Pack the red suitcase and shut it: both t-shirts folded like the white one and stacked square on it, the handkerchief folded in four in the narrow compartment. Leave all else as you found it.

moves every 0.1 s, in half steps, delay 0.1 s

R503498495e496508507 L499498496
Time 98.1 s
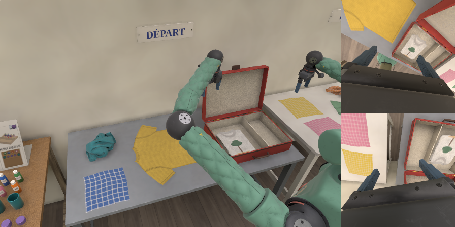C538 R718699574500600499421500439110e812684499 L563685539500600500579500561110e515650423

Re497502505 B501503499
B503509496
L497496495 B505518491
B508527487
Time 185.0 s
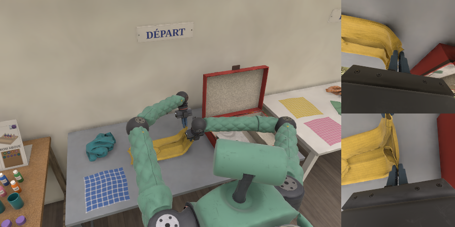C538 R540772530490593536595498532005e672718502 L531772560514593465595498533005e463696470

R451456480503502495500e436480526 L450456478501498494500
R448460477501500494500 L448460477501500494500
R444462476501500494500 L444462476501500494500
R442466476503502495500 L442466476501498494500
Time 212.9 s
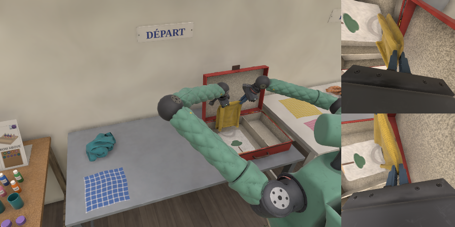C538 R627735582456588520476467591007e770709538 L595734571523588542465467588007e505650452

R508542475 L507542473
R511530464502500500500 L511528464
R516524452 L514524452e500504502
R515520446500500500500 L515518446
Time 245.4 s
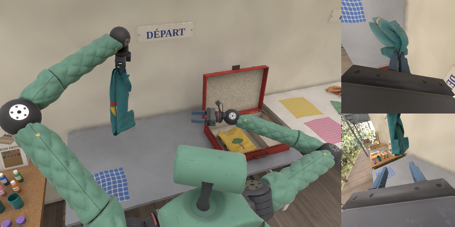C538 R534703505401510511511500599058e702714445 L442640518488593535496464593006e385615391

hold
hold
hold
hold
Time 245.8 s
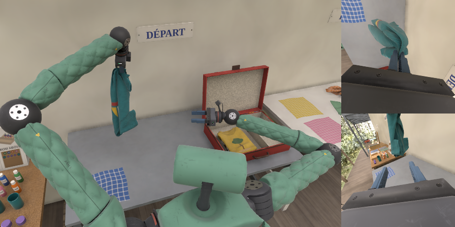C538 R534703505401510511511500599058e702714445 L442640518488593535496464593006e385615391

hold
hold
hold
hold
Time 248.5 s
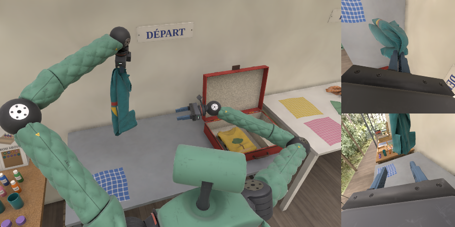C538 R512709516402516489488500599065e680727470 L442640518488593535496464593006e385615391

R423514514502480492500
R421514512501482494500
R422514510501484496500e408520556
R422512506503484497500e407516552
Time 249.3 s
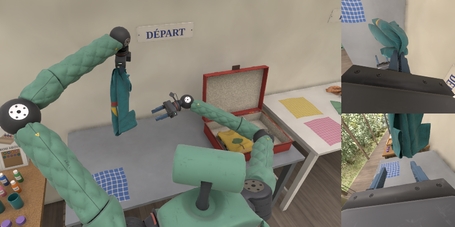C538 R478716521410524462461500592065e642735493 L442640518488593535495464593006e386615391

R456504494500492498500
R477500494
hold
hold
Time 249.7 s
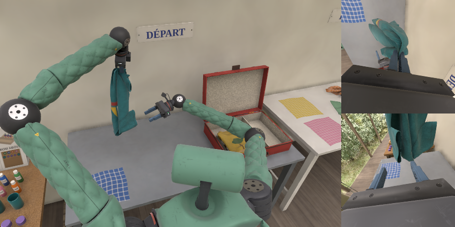C538 R470718521413525458457500590065e631736498 L442640518488593535496464593006e386614391

hold
hold
hold
R499498498
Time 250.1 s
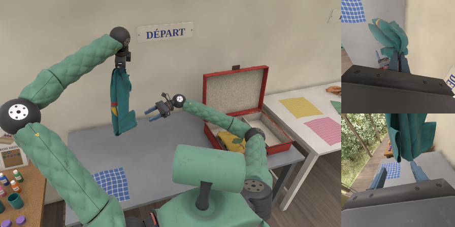C538 R470717521413525458457500590065e631736498 L442640518488593535495464593006e386615391

R499498498
R499498498
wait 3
R477502486502500500495
R455508475502500500490
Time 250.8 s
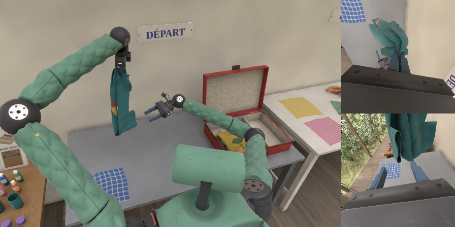C538 R470718521413525458457500590065e631736498 L442640518488593535496464593006e386615391

R442512468
R443510470500500500495
R443510470e450504513
R449510473500500500480
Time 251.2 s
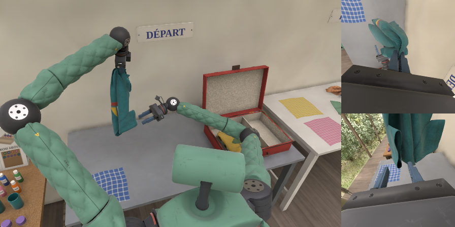C538 R459720516413525458457500590050e623738500 L442640518488593535495464593006e386615391

R468506480
R488502491500500500469
R497498495
R499498496
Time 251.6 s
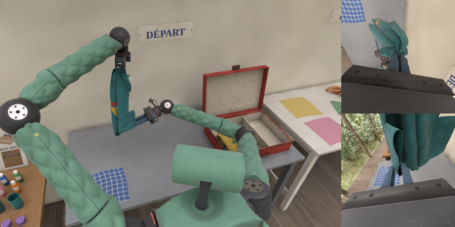C538 R452722512413525458456500590009e618737501 L442640518488593535496464593006e386614391

hold
R500498498
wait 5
R501496496
hold
hold
hold
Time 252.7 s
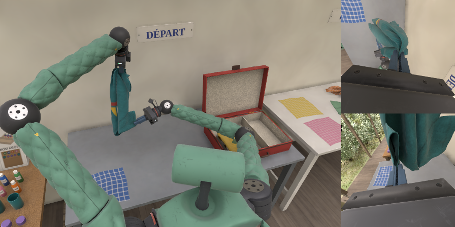C538 R451722512413525458456500590002e618737501 L442640518488593535495464593006e386614391

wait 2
R516488502501502494500 L487502493500500498500
R535478508505502487500 L472506487501500496500
R553464513509504480500 L455514481504498493500
R562454517512504476500 L446520477504496491500
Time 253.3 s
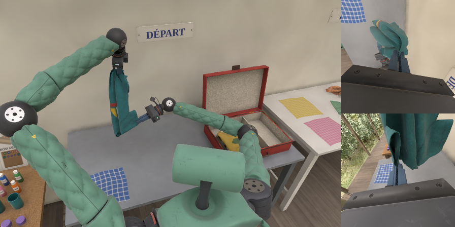C538 R456720513414531459457501591002e621733502 L438641516490593536495464593006e383616389

R564446517513504472500 L440528475505496489500e456538479
R560442516513504472500 L442530476503496488500
R554438515513504470500 L445536479503496488500
R546434513513506472500 L449540482505498489500
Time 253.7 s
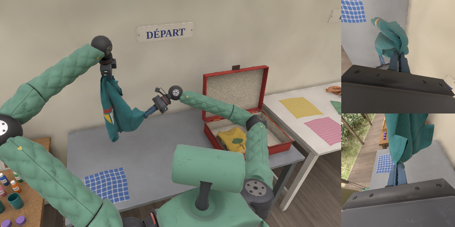C538 R470709517421551466461500592002e630715502 L426648512496592538488462592006e373623381

R538428511511510472500e500412502 L453546481505498489500
R533424508510514474500e498414500 L458546480503496486500
R530418505510516476500e492416498 L463550481503496486500
R527418507509516478500e491422496 L467556482503496486500
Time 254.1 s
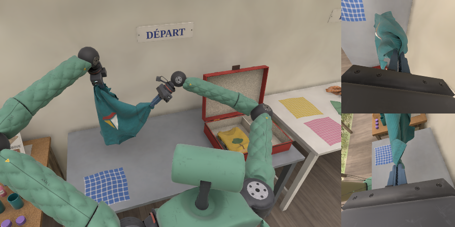C538 R478694520430568477469500595002e633695501 L416659508504591540482461590006e362633374

R525416506509516480500e482422496 L473556483505496489500
R521412505509516480500 L477560484505498489500
R518412504509514480500 L481562483503498488500e473546485
R512418503507512479500 L485560484503498486500e477542486
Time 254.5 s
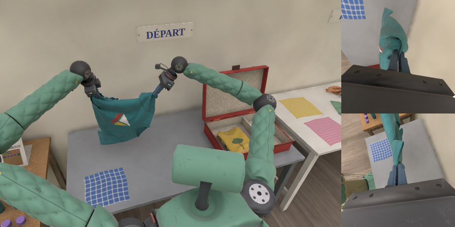C538 R482676521440579489480498598002e631677500 L410672505511590543477460589006e355643367

R508428500506512483500 L491550487502498490500
R505444497505510489500 L496538491502498492525
R506456499504510493500 L504528493502498492500
R510462502502512492500 L508524494502498490540
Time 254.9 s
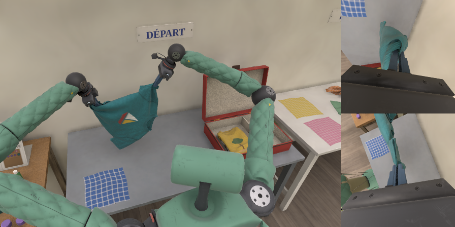C538 R483663521449586497487496599002e626664498 L407683503517588545472461588006e350651363

R510462500499514494500 L502522490504496491540
R508462500499514494500 L494518484506496491533
R508468500501514494500 L491512477507498489500
R508470502499516496500 L492510475505498487516
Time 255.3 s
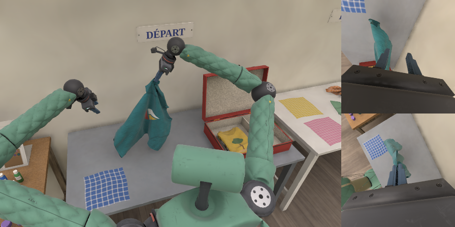C538 R484655522454589503498496600002e623656496 L406688500523584548467460586049e346658357

R511466507497522497500 L489510469508498483500
R512460511497528497500e483468492 L488512462509496478500
R512456511497530495500e480462489 L489512458510496474500
R510458509495528495500e478466491 L493512459510498474503
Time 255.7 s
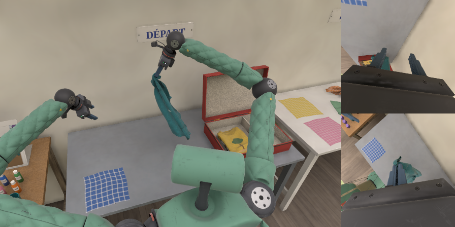C538 R486648524457590508514498599002e623651494 L404691494533578553460460583062e342665348

R512460511495530495500 L497514462510496474500
R512462511495530495500 L502514467510496474500
R512464511495530495500 L507514471510496474500
R512466511497530495500 L510512474508498475500e494532466
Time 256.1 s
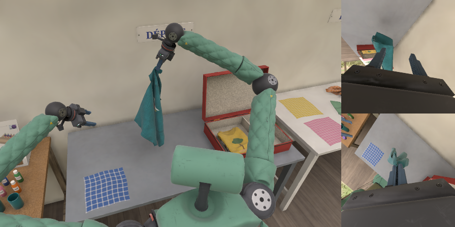C538 R487640527463592513535501594002e620643491 L402694486545566560450463578065e339676336

R512470511497530495500 L514514475507498473500
R510472509497530495500 L518512476505496472500
R508476508496530499500 L518514476505496472500
R510474509498530501500 L522512478505498472500
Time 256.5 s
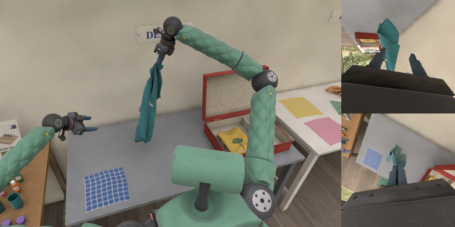C538 R489635529470594518555502584002e617636488 L405698481555553564441470575065e338684327

R512476511500530502500 L523512481505498472500
R510478509500530502500 L529512482506498475500
R508478508500530502500 L531514483506496475500
R508478508500530502500 L535514484505496472500
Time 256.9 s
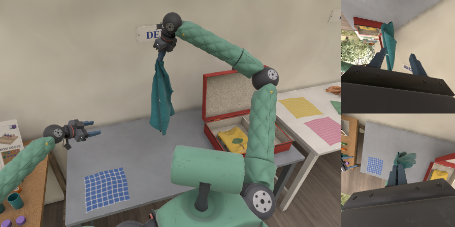C538 R490630532473593523572504569002e616632486 L410701477563538567435480573065e338690321

R508480508498532501500 L538514487505498472500
R508482508497532503500e479480493 L542512489505498472500
R508486508499530504500 L545512492507498473500
R508486508500528502500 L547512493507498473500
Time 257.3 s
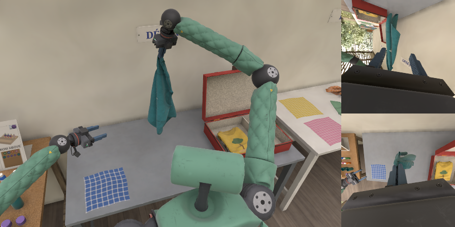C538 R491627534477594527586506551002e614628484 L417705475568522570430492571065e338695318

R507488506500524502500 L542508496503498478500
R505492503500518502500 L532506497502498484500
R504496499500510500500
L509498498
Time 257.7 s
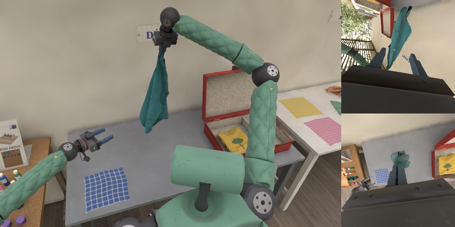C538 R492625535481593530593508537002e613625482 L425708475569510571428500570065e337699319

hold
hold
hold
hold
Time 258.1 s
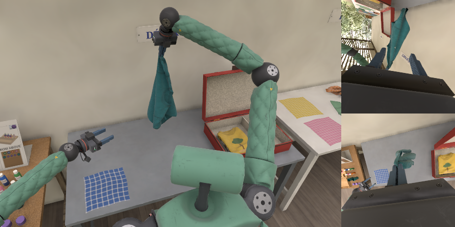C538 R492625535481594530593507536002e613624482 L425707475569510571428500570065e337699319

R506498499 L504496499
L506496501
R506498499
hold
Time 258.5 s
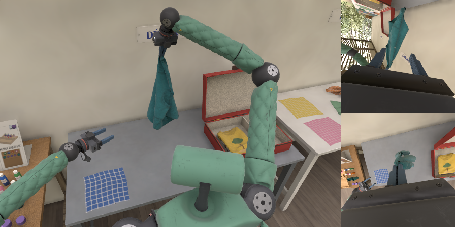C538 R492625535481594530593507536002e613624482 L425707475569510571428500570065e337699319

hold
hold
hold
hold
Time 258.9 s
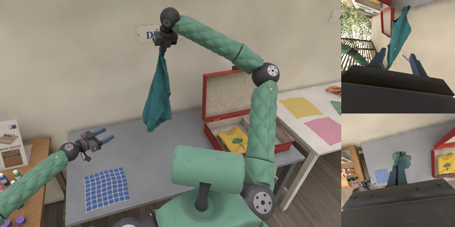C538 R492625535481594530593507536002e613625482 L425707475569510571428500570065e337699320

hold
hold
hold
hold
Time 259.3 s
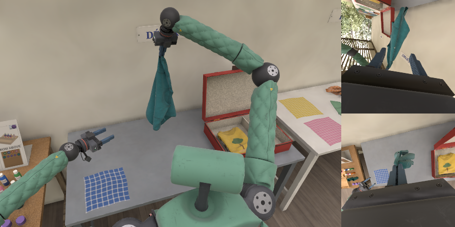C538 R492625535481594530593507536002e613625482 L425707475569510571428500570065e337699320

hold
hold
hold
hold
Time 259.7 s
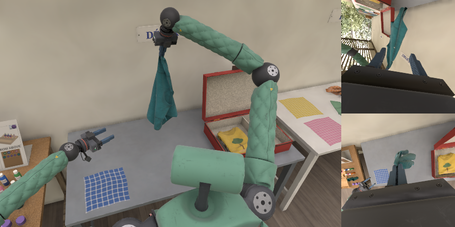C538 R492625535481594530593507536002e613625482 L425707475569510571428500570065e337699320

hold
hold
hold
hold
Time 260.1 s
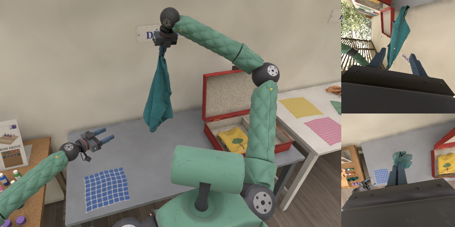C538 R492625535481594530593507536002e613625482 L425707475569510571428500570065e337699320

hold
hold
hold
hold
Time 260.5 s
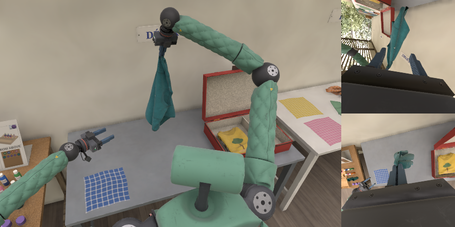C538 R492625535481594530593507536002e613625482 L425707475569510571428500570065e337699320

hold
hold
hold
hold
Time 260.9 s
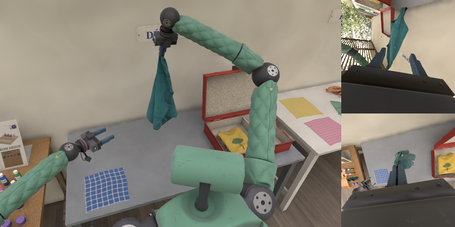C538 R492625535481594530593507536002e613625482 L425707475569510571428500570065e337699320

hold
hold
hold
hold
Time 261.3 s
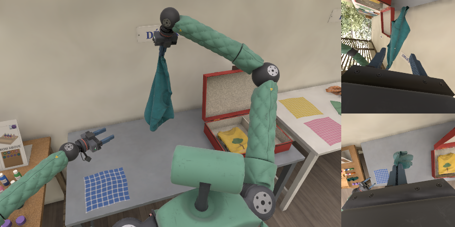C538 R492625535481594530593507536002e613625482 L425707475569510571428500570065e337699320

hold
hold
hold
hold
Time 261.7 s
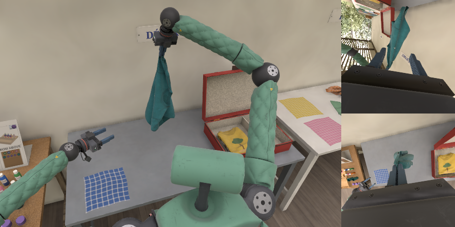C538 R492625535481594530593507536002e613625482 L425707475569510571428500570065e337699320

hold
hold
hold
hold
